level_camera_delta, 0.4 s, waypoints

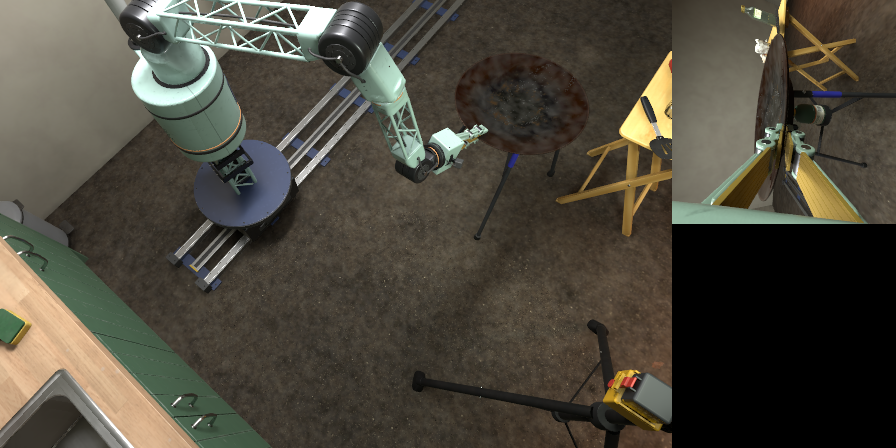R 385 1237 878, 75 33 57, -26 94 -20, 4. Base. Camera 1981, -9 91 40, 100 10 0

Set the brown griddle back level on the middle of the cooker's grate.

R502512502507499491496 B500500500
